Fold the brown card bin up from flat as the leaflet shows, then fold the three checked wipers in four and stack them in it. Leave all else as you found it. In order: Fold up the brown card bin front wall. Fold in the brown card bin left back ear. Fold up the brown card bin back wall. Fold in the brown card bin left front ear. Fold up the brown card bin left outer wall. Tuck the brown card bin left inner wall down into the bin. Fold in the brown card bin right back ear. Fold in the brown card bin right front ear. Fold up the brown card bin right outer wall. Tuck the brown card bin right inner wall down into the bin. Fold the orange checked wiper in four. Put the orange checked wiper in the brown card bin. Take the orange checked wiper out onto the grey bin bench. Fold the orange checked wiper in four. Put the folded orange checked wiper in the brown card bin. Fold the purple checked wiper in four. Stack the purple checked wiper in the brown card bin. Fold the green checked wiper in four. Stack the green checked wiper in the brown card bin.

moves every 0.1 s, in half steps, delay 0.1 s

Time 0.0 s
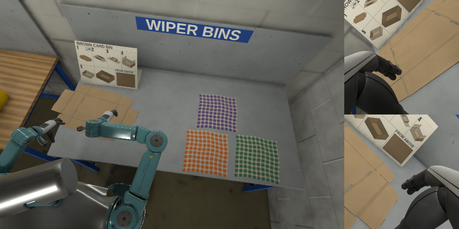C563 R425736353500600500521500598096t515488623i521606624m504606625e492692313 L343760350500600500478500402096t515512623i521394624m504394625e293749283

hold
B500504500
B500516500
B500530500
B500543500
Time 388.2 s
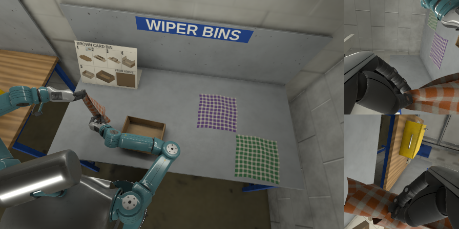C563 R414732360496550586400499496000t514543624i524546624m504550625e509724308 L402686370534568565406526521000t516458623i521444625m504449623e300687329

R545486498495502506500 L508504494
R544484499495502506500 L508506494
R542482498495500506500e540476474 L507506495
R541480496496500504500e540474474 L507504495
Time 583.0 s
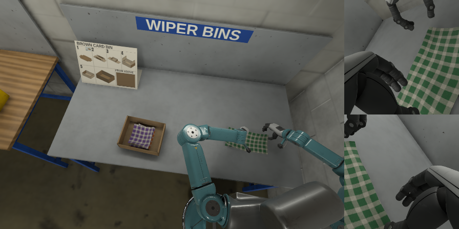C563 R663766351499600501464499593042t515518624i521575625m504575625e720710274 L617766345500600500427500431042t515481624i521425625m504424626e528699323

R483502507503468500500 L514502491501534499500t500501500e503490500
R483502507501470501500 L515502492501534499500
R483502507500470500500 L517502491500532500500
R482504508500468500500 L519502491500532500500
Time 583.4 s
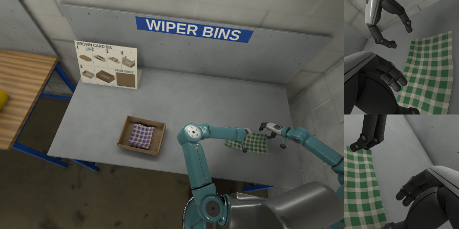C563 R659766353499600501444498583043t515518624i521576625m504576625e718710276 L620767343500600501413501452043t515482624i522424625m504424626e530697323

R481504509500468500500 L522502490500534500500
R478504510500468500500 L524504489499534499500
R476506508500468500500 L526506489499532499500
R476508508500468500500e474504523 L526508489500532500500
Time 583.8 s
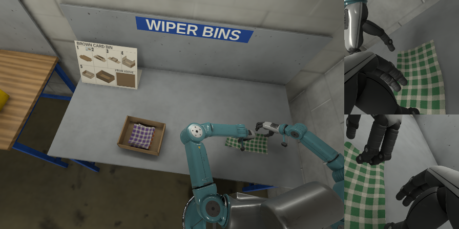C563 R654767355498600501426498567043t515518624i521576625m504576625e713712280 L626767341501600500403501475043t515482624i522424625m504424626e534697324

R476510508500468500500 L528508490500532500500
R476510508503468500500 L529510489500534500500
R475512507500468500500 L526514489500534500500
R478514507500468500500 L525516490500534500500
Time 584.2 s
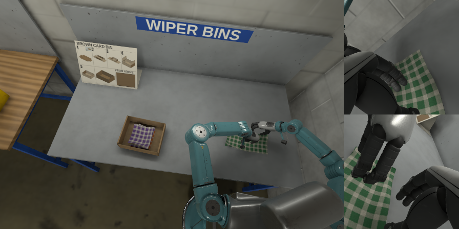C563 R649770357498600501412498547043t515518624i521576625m504576625e707715285 L632770339501600499400501499043t515482624i522424625m504424626e540703324

R476524505501470499500 L526524492500532500500e538530499
R476538505500472497500 L526534492501530501500
R482546505500478497500 L519544493501524501500
R489548503500486497500 L511550497500518500500
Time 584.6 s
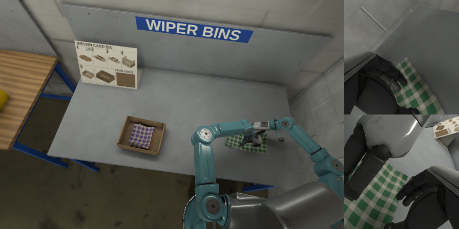C563 R644777358499600500404499528043t515518624i521576625m504576625e697719290 L637777337500600499402500521043t515482624i522424625m504424626e548711324

R496540502 L506544500501510499500
R499530499500498500500 L503532500
R500518500 L500518500
R500510500 L500510500
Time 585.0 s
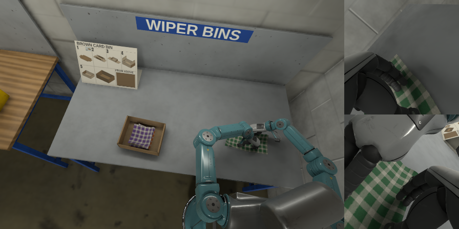C563 R644784358500600500403500525043t515518624i521576625m504576625e694723290 L638784337501600500403501525043t515482624i522424625m504424626e550716323

hold
hold
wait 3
R500502500 L500502500
R500504500 L500504500
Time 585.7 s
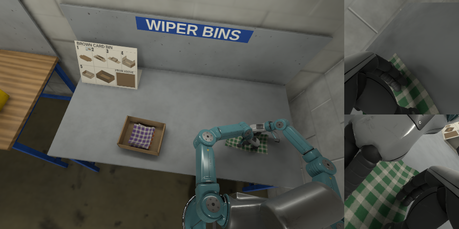C563 R644784358500600500403500525043t515518624i521576625m504576625e694723290 L638784337501600500403501525043t515482624i522424625m504424626e550717323

R499508501 L500508500
R499508501 L500508500
R500508500 L500508500
R501508499t501500500
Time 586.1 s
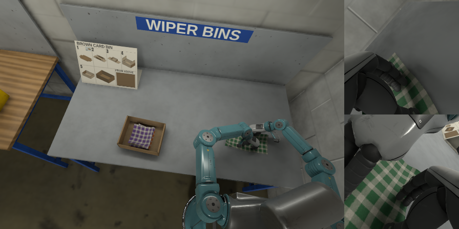C563 R644785358500600500403500525043t514517624i521576625m504575625e693724290 L638785337501600500403501525043t515482624i522424625m504424625e550717322

R500510500m501501500 Lm500499500
Li499499500
L499510501
R501508499t501501500m500502501
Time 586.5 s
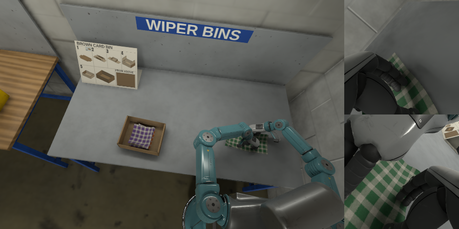C563 R644785358500600500403500525044t515517624i521576625m504575625e693724290 L638785337501600500403501525043t515483624i521424625m504424625e551717322

Ri500501500
L499508499
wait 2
Rt501503500i500498500m500499500 Lt500498500i500502500m500502500
Rt501506500i500496500 Lt500494499i500503499
Rt501513498i500492499m500496499 L499508501499500501500t501487498i500508499m500504499
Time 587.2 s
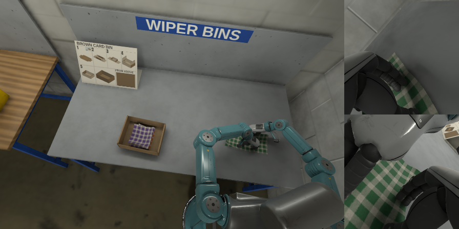C563 R644785358500600500403500525043t515517624i521575625m504575625e693724290 L638785337501600500403501525043t515482624i521424625m504425625e550717323

Rt502521496i500487498m500493499 Lt502480496i500512498m500506498
Rt502520495i499487497m500492498 L500508500t502480496i500512498m500507498
R501508499t501515497i499489498m500493499 Lt501486496i500510498m500507499
R503508500t500507499m500495500 Lt500493498i500507499m500505500
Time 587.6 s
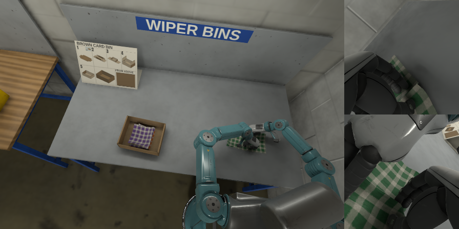C563 R643786358500600500403499525014t517536621i521563623m504568623e693724290 L638786337500600500403500525014t517463621i520436623m504432623e551717322

Rt499500501i500498500 L499506499t500500501i500503501
R503508500t499497502 L499508499t500504502i500500501m500501501
Rt499495502i501501501m500499501 Lt500505503m500501501
Rt499494502i501502501 L497510500t500504502
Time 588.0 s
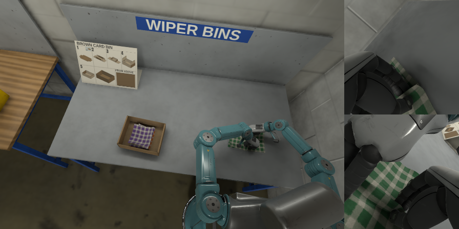C563 R643786358499600500403499525010t517537622i521561624m504564624e693724290 L638786337501600500403501525013t516465622i520439624m504435624e551717322

Rt499494502 Lt500504502i501498501
Ri500502501
Rt499494502i500503501m500501501 Lt500504501i500497501m500499501
Rt499492502i500505501m500503501 Lt499507501i500496501m500498501
Rt499491502i500506501m500504501 Lt499508501i500494501m500497501
Rt499491502i500506501 Lt499508501m500496501
Rt499491502i500505501m500503501 Lt500507501i500494501
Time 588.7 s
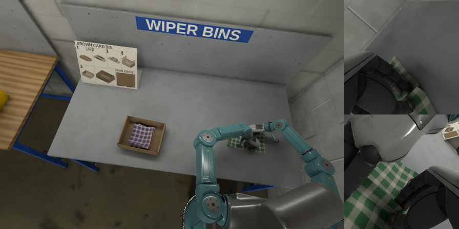C563 R643786358499600500403499525018t516532623i521565625m504566625e693724290 L638785337501600500403501525019t515470623i521436624m504435625e551717322

Ri500502501m499500501 Lt500503501m500498501
Rt499493501 L499510499t501497500i500500501m500501500
Rt499493501i500499500 Lt501491499i500504500m500503500
R506510500 Lt501486497i500507499m500504499
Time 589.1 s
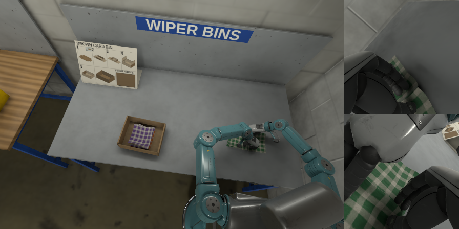C563 R643785358499600500403499525023t516529624i521567625m504566625e693724290 L638785337501600500403501525020t515470624i521435625m504434625e551717322

Rt499499501i500497500m500498500 L497510500t501485496i500509498m500505499
Rt500503499 Lt501488496i500508498m500505499
Rt501512497i500493498m501496498 Lt501493498i500506498
R503510500t501519494i500488496m501493497 Lt501496499i500504499
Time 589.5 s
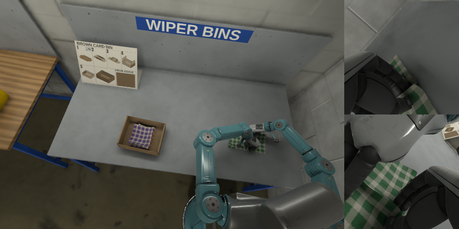C563 R644785358500600500403499525018t516531623i521563625m504565625e693724290 L638785337501600500403501525008t515461622i521439624m504437624e551717322

Rt501518495 Lt501495499i500505499
Lt501492498i500506498m500504499
Rt500509497i499493498m500497500 L497510500
Rt500509497m500497500 Lt501493498i500506498
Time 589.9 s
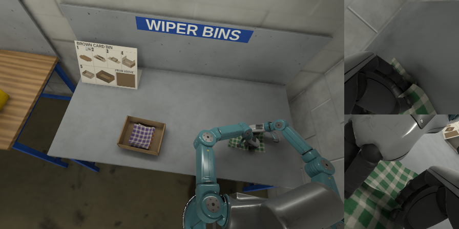C563 R644786358500600500403499525003t516541621i521558623m505559623e693724290 L638786337501600500403501525006t515461622i521439624m504440624e551718322

R503508500t500508497 Lt501496499i500505499
Rt500507498i500494499 Lt501497499i500504499m500500501
R501510501t500508497i500493498m500497499 Lt501496499
Rt501509497i500492498 Lt501490496i499509497m500503499
R503510500t501511496i500492497m500496499 Lt502487495i499511497m501504498
Rt501512496i499491497 Lt502486494
Lt502486495i499511497
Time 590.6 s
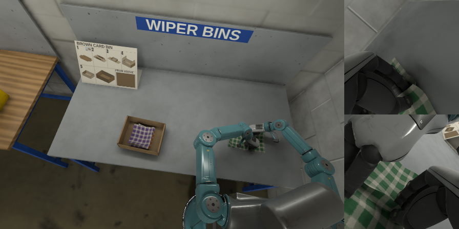C563 R643786358499600500403499525001t516541622i521557624m504556623e693724290 L638785337501600500403501525004t515460622i521440624m505441624e551718322

Rt501513495i499491497m500497499 Lm500504499
Ri500490497 Lt502486495
Rm500497499 Li500511496m500505498
R503508500t501513495 Lt502485494m500505498
Rt501514495m500496499 Li500512496
R503510500i499490496
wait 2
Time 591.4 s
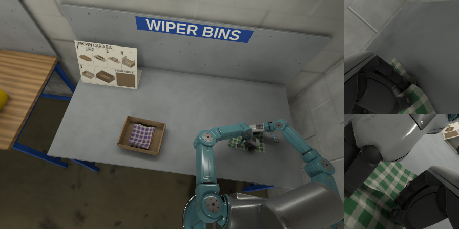C563 R644786358499600500403499525000t516541622i521556624m504556624e693724290 L638785337501600500403501525004t515460622i521441625m504442624e551718322

R503502500t501514494i499490496m500496498 L497504500
R501494501 L497496500m500505498
R501482501 L499484499
R500470500500500497500 L500472497
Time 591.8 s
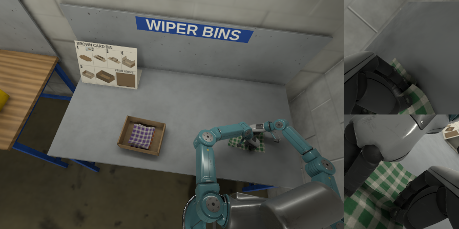C563 R644784358500600500403500525000t516541622i520556624m504556624e694723290 L637784337500600499403500525003t515460623i521442625m504442624e550716323

R500464500 L501464499501502501500t502484494m500505498
R499466501 L500466500
R500466503 L500466500
R500466500 L500466500499498501500
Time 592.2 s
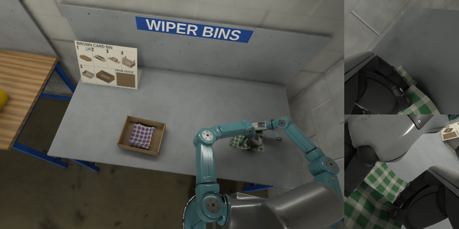C563 R644776358501600500403501525000t516541622i520556624m504556624e695719291 L638776337500600500403500526003t515460623i521442625m504443624e549712324

R500466500 L500466500
R500466500 L501466499e497474503
R497466500499498501500 L501466499
R497464500 L500466500500498500500
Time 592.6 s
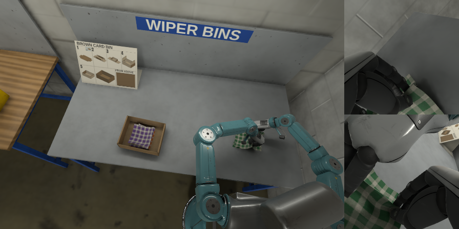C563 R644769358501600500403501525000t516541622i520556624m504556624e697716291 L638769337499600500403499525003t515460623i521441625m504443624e549707324

R499466501500498500500 L500466500
R500468500 L501466499
R500466500e506478503 L501468499
R500466497500498500500e506476503 L500466497
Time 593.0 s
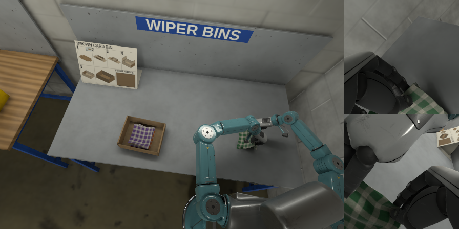C563 R643761358501600500403501524000t516541622i520556624m504556624e697712292 L638761336499600500403499524003t515460623i521441625m504443624e548703325

R500466494 L500464494500498500500
R500464492 L501464490
R499464489 L501466487
R499466486500498500500 L502468486500498500500
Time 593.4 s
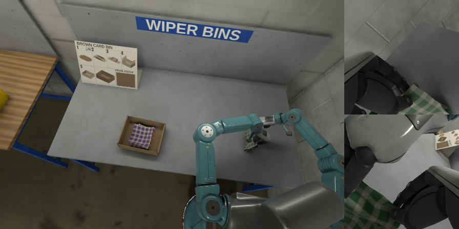C563 R643753356501600500403501523000t516541622i520556624m504556624e699708291 L638753334499600500403499523003t515460623i521441625m504443624e547699325

R498472485 L501472484e496474499
R499476483 L500476482
R499480480 L499482480
R499484480 L500486479
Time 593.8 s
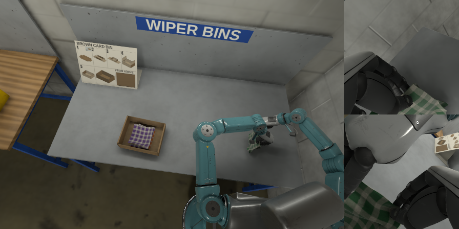C563 R643748352501600500402501522000t516541622i520556624m504556624e703706289 L638748331499600500402499522003t515460623i521441625m504443624e546694325

R499486477 L499486475
R497486473 L499486472
R498488469 L498488469
R497490465 L497490465
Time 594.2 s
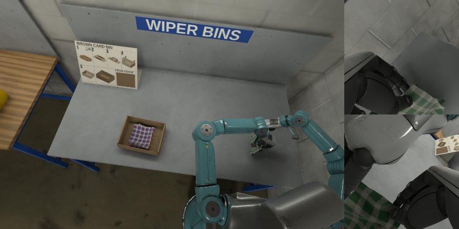C563 R642745347501600500402501522000t516541622i520556624m504556624e707705287 L638745325499600500402499522003t515460623i521441625m504443624e544692324

R497492462 L497492462
R497492462e522492485 L497494462e494480497
R498496469e518494486 L496496469
R499498477e514494491 L497498476
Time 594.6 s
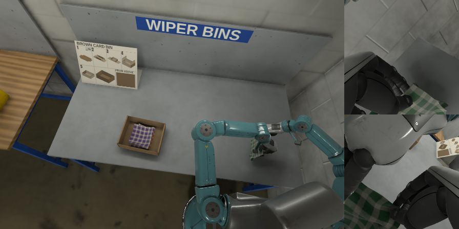C563 R642743339501600500402501522000t516541622i520556624m504555624e712704283 L637744317499600500402499522003t515460623i521441625m504443624e543688324

R498500487e507498495
hold
L500500500
R500502500
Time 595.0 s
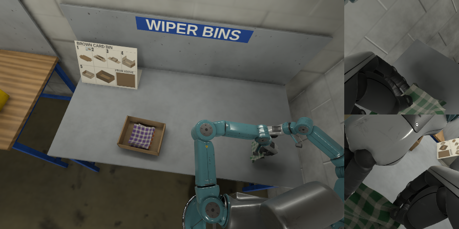C563 R642743337501600500402501522000t516541622i520556624m504556624e713704282 L637744315499600500402499522003t515460623i521441625m504443624e543688324

hold
hold
hold
hold
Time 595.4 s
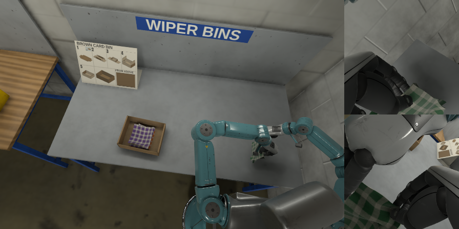C563 R642744337501600500402501522000t516541622i520556624m504556624e713704282 L637744315499600500402499522003t515460623i521441625m504443624e543688324

hold
hold
hold
hold
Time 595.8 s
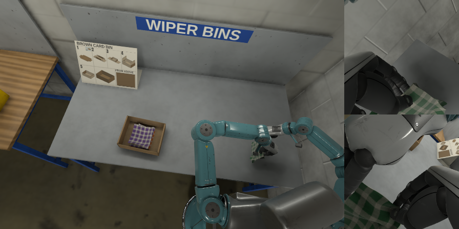C563 R642744337501600500402501522000t516541622i520556624m504556624e713704282 L637744316499600500402499522003t515460623i521441625m504443624e543688324

hold
B500501500
B500505500
B499512500
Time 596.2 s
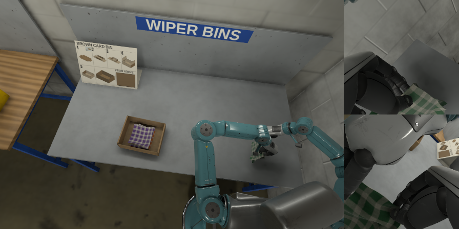C563 R641744337501600500402501522000t516541622i520556624m504556624e712704283 L636744316499600500402499522003t515460623i521441625m504443624e542688324

B499520500
B498528500
B498535500
B497541500
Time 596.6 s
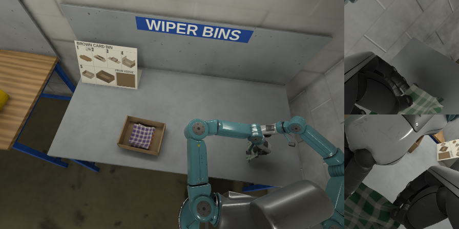C563 R629744339500600500402501522000t516541622i520556624m504556624e700704284 L625744317499600500402499522003t515460623i521441625m504443624e531688326

B497547500
B497552499
B496557499
B496561500
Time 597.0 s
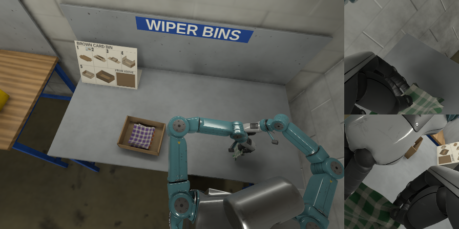C563 R607744342501600500403501522000t516541622i520556624m504556624e677704287 L602744320499600500403499522003t515460623i521441625m504443624e508688329

B496564500
B496567500
B495569500
B495569499
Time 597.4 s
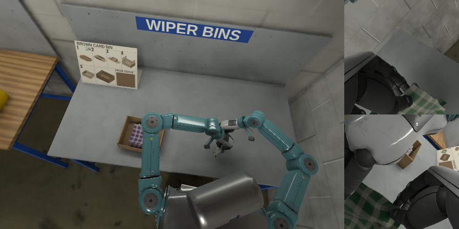C563 R577744346501600500403501522000t516541622i520556624m504556624e648704291 L572744325499600500403499522003t515460623i521441625m504443624e478688333

B496569499
B496568500
L500500500 B496566500
B496563500
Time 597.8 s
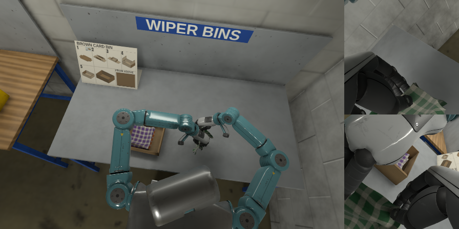C563 R546744351501600500403501522000t516541622i520556624m504556624e617704296 L541744329499600500403499522003t515460623i521441625m504443624e448688337

B496560500
B496556499
B496551499
B497545500
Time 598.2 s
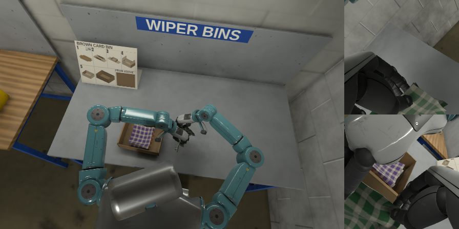C563 R521744354501600500403501523000t516541622i520556624m504556624e592704299 L516744332499600500403499523003t515460623i521441625m504443624e423688341

B498539500
B498533500
B498526500
B499519500
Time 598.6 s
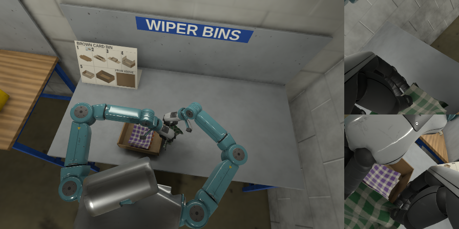C563 R506744356501600500403501523000t516541622i520556624m504556624e577704301 L501744334499600500403499523003t515460623i521441625m504443624e408688343

B499511500
hold
hold
hold
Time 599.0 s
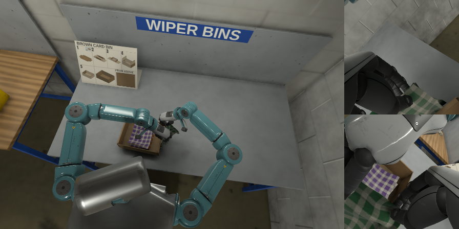C563 R504744356501600500403501523000t516541622i520556624m504556624e574704301 L499744335499600500403499523003t515460623i521441625m504443624e405688343

hold
hold
hold
hold
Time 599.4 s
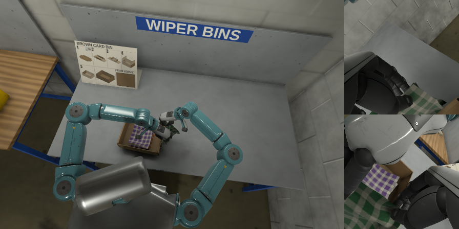C563 R504744356501600500403501523000t516541622i520556624m504556624e574704301 L499744335499600500403499523003t515460623i521441625m504443624e405688343

hold
hold
hold
hold
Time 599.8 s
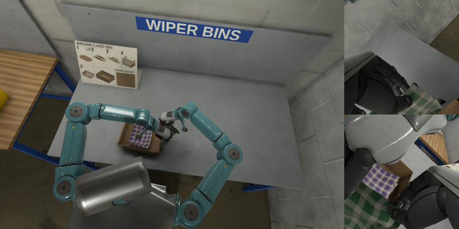C563 R504744356501600500403501523000t516541622i520556624m504556624e574704301 L499744335499600500403499523003t515460623i521441625m504443624e405688343

hold
hold
hold
hold
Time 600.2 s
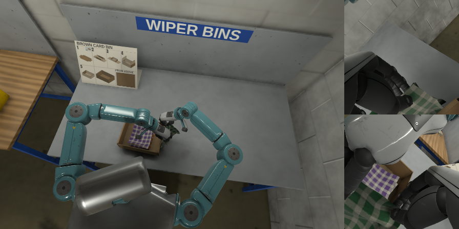C563 R504744356501600500403501523000t516541622i520556624m504556624e574704301 L499744335499600500403499523003t515460623i521441625m504443624e405688343

hold
hold
hold
hold
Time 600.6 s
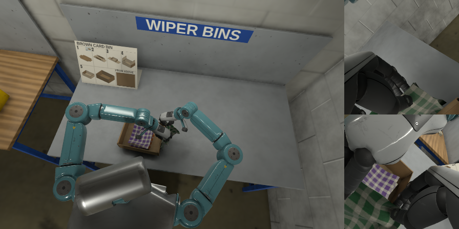C563 R504744356501600500403501523000t516541622i520556624m504556624e574704301 L499744335499600500403499523003t515460623i521441625m504443624e405688343

hold
hold
hold
R493500502 L493500502
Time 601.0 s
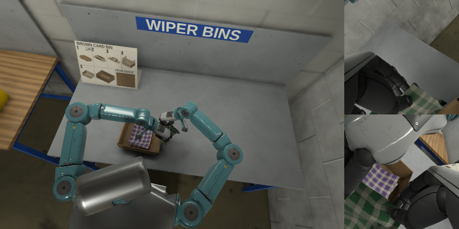C563 R504744356501600500403501523000t516541622i520556624m504556624e574704301 L499744335499600500403499523003t515460623i521441625m504443624e405688343

R486502504 L486502504
R478504504500500497500 L478504504500500497500
R473504506 L473504506498498496500
R471504506500498497500 L471504506498498496500
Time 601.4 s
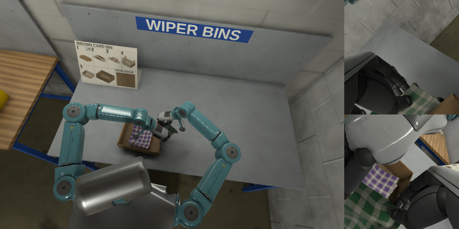C563 R499744357502600500403502522000t516541622i520556624m504556624e571704304 L494744336501600500402501522003t515460623i521441625m504443624e400689343

R471506506 L469504507500500497500i499512495
R471506506 L469506507500500497500
R472508507499500499500 L472508507
R472508507500500497500 L472508507500500497500
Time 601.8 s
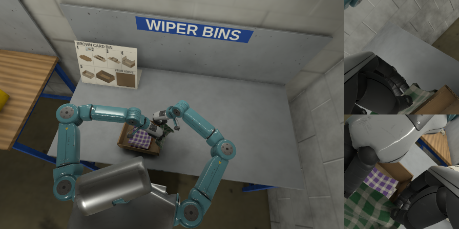C563 R493746359503600499402503522000t516541622i520556624m504556624e566704307 L488746337503600499402503522003t515460623i521441625m504443624e392691342

R471508506500500497500 L471508506
R471508506500500497500 L471510506499500499500e471504493
R472510507 L472510507499500499500
R472512507500500497500 L473510506500500497500
